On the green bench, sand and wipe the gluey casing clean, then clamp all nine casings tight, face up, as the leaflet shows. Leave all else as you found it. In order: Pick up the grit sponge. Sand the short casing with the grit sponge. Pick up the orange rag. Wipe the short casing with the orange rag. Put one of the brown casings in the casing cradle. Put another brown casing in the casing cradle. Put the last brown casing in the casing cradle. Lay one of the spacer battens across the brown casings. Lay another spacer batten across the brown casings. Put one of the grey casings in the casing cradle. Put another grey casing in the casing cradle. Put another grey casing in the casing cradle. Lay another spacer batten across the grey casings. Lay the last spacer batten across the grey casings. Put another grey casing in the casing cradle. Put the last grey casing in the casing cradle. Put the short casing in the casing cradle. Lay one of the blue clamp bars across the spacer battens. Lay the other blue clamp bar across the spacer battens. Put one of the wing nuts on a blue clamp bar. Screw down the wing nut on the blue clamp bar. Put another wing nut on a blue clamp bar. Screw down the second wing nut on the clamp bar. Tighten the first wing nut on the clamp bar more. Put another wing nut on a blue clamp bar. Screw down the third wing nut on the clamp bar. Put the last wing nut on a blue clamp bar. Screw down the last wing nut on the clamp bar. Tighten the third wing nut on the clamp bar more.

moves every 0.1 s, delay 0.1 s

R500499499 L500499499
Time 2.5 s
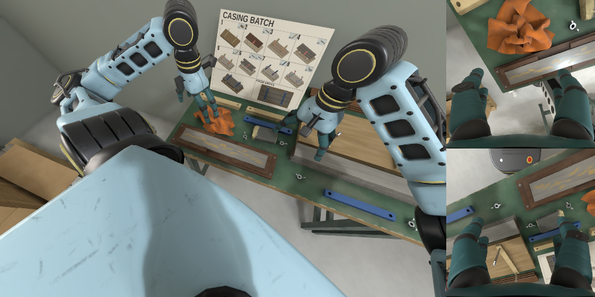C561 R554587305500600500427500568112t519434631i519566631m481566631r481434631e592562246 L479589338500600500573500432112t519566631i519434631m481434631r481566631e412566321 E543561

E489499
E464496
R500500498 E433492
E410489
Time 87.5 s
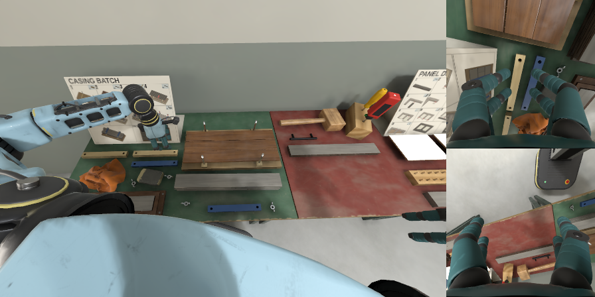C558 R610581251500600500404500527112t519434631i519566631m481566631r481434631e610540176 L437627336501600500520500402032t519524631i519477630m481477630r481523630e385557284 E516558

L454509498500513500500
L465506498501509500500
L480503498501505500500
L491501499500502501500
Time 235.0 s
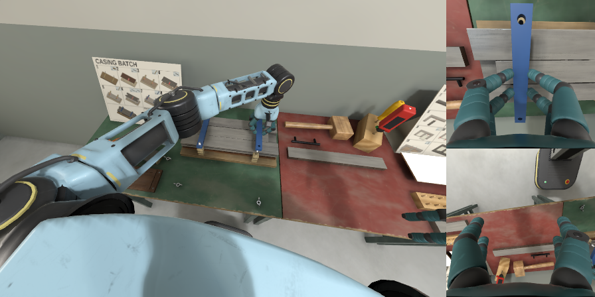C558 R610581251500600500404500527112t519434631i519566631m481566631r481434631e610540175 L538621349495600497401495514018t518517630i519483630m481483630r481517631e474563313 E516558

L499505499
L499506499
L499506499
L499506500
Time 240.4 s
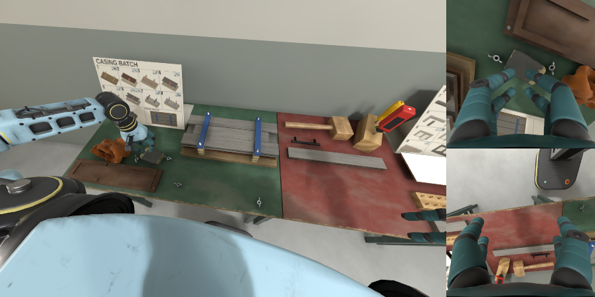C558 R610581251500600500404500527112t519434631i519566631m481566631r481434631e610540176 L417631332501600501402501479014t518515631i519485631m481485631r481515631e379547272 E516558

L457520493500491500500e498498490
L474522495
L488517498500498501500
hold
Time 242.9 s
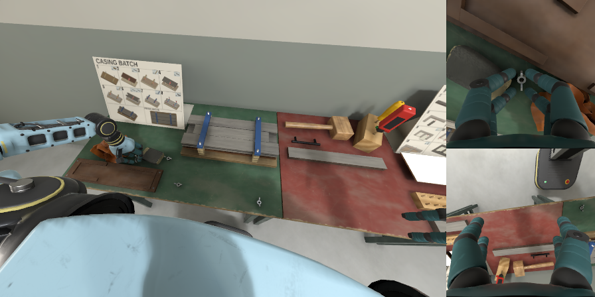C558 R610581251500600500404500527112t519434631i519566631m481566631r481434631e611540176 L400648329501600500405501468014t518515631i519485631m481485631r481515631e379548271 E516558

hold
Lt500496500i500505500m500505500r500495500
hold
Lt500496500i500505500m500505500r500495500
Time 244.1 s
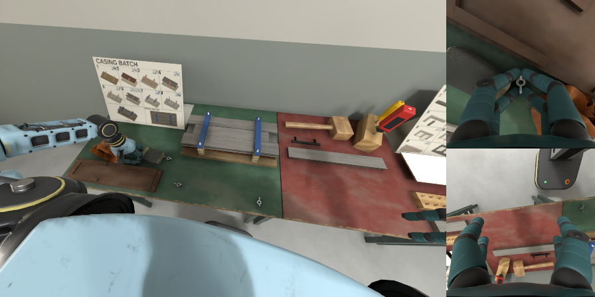C558 R610581251500600500404500527112t519434631i519566631m481566631r481434631e611540176 L401649330501600500405501468000t518508631i519493631m481493631r481508631e379548272 E516558

hold
L500491500
L500480500500500501500
L500465500
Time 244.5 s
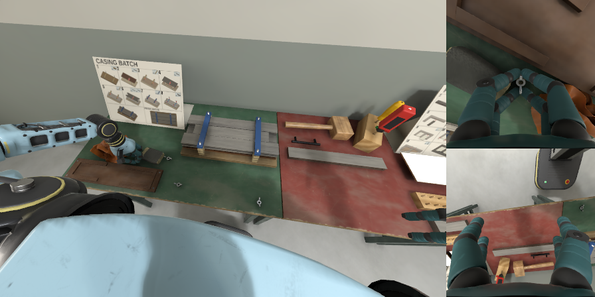C558 R610581251500600500404500527112t519434631i519566631m481566631r481434631e611540176 L400648330501600500405501468000t518508630i519493631m481493631r481507631e379548272 E516558

L499454499
L500448499
L500448499
L500456499
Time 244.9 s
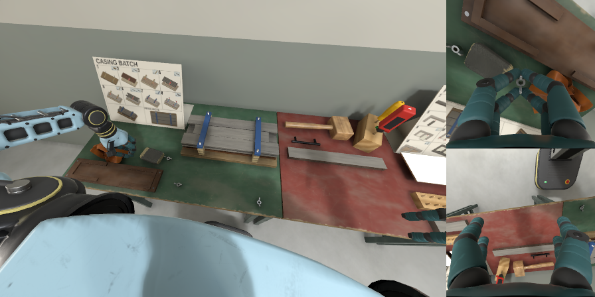C558 R610581251500600500404500527112t519434631i519566631m481566631r481434631e611540176 L400632330500600501405500468000t518508630i519493631m481493631r481507631e378543266 E516558

L500467499
L500481499
hold
L500498500
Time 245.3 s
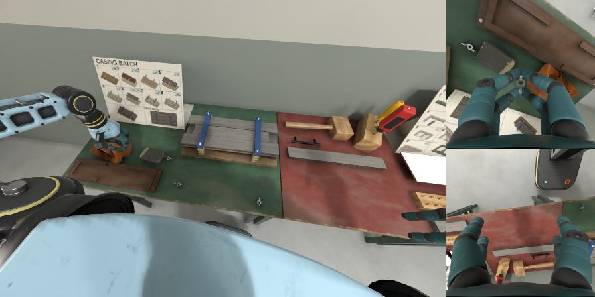C558 R610581251500600500404500527112t519434631i519566631m481566631r481434631e611540176 L400622330500600500405500468000t518508630i519493631m481493631r481507631e378540262 E516558

hold
hold
B500500499
B501500491
B502499476
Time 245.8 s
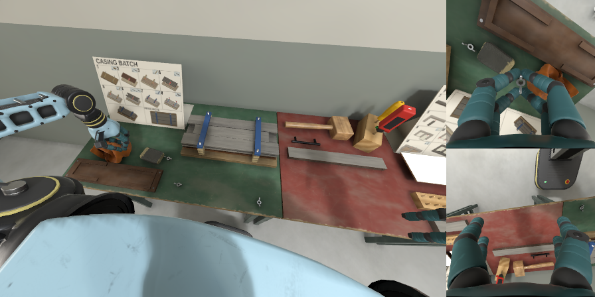C558 R610581251500600500404500527112t519434631i519566631m481566631r481434631e611540176 L400622330500600500405500468000t518508630i519493631m481493631r481507631e378540262 E516558

B503498460
B503497446
B504497436
B505497431
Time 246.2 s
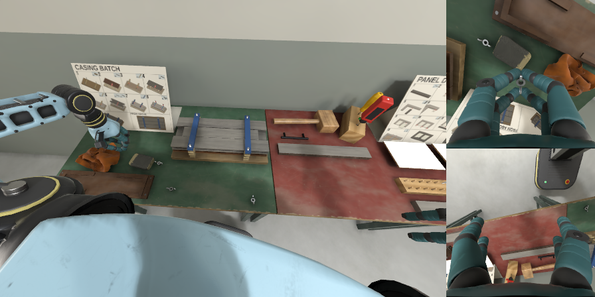C558 R610581251500600500404500527112t519434631i519566631m481566631r481434631e611540176 L400622330500600500405500468000t518508630i519493631m481493631r481507631e378540262 E516558

B505497432
B504497437
B503497446
B503498460
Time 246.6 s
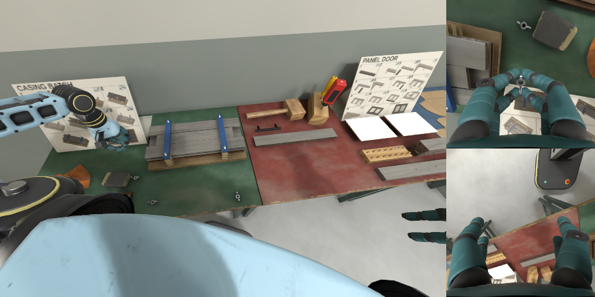C558 R610581251500600500404500527112t519434631i519566631m481566631r481434631e610540176 L400622330500600500405500468000t518508630i519493631m481493631r481507631e378540262 E516558

B502499477
hold
hold
hold
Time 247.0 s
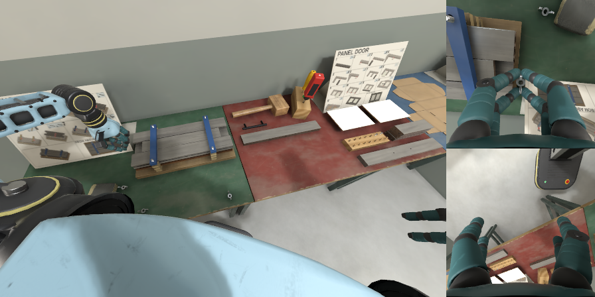C558 R610581251500600500404500527112t519434631i519566631m481566631r481434631e610540176 L400622330500600500405500468000t518508630i519493631m481493631r481507631e377540262 E516558

hold
hold
L510497504500498500500
L520494509500495500500
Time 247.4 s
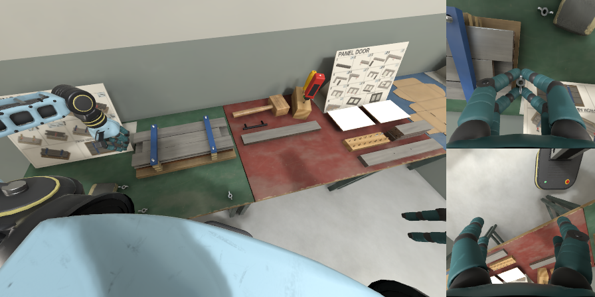C558 R610581251500600500404500527112t519434631i519566631m481566631r481434631e611540176 L400622330500600500405500468000t518508630i519493631m481493631r481507631e378540262 E516558

L535490516500492500500
L547488522500490500500
L555488526500488500500
L559490527500487500500
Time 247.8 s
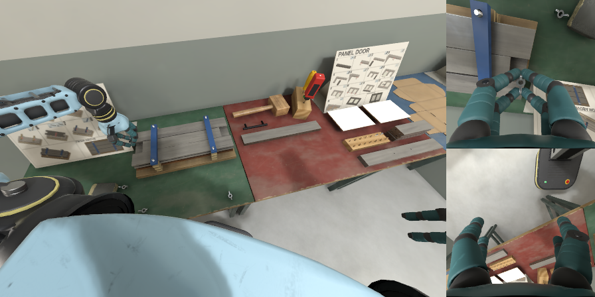C558 R610581251500600500404500527112t519434631i519566631m481566631r481434631e611540176 L410619334500600500408500460000t518508630i519493631m481493631r481507631e379543268 E516558

L560492527500487500500
L560495527501487499500
L560498527501487499500
L560500527501487500500
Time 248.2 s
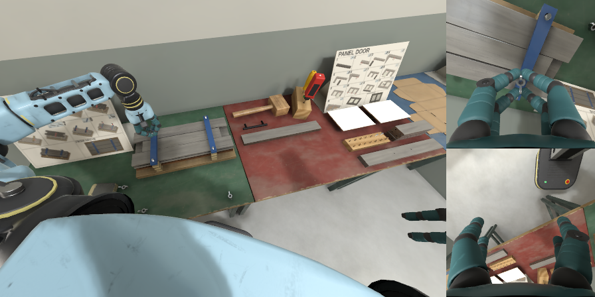C558 R610581251500600500404500527112t519434631i519566631m481566631r481434631e610540176 L431616344499600499415499447000t518508630i519493631m481493631r481507631e384554284 E516558

L561501527501487500500e541523546
L560503527501487500500e544517543
L560504527501487500500
L559504527501487500500
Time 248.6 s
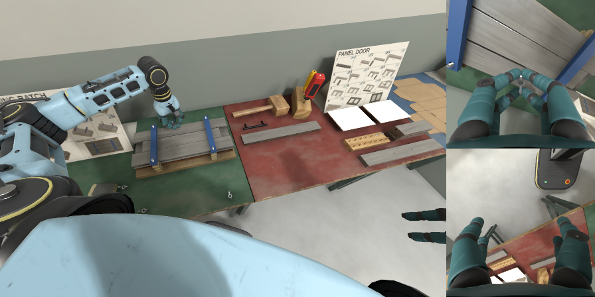C558 R610581251500600500404500527112t519434631i519566631m481566631r481434631e610540176 L452617354499600499425499434000t518508630i519493631m481493631r481507631e398562300 E516558

L557504526501488499500
L553505524501489499500
L543506520501492499500
L532508514
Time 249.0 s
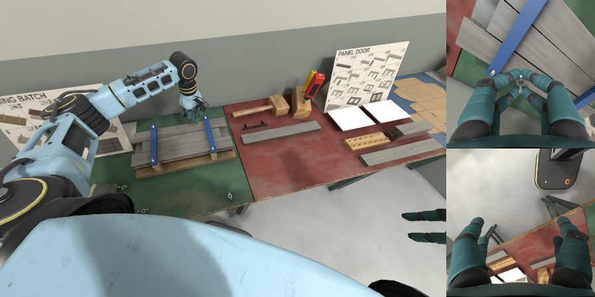C558 R610581251500600500404500527112t519434631i519566631m481566631r481434631e610540175 L472618363500600499436499423000t518508630i519493631m481493631r481507631e416566312 E516558

L517506508
L506503503502500500500
hold
L499500499
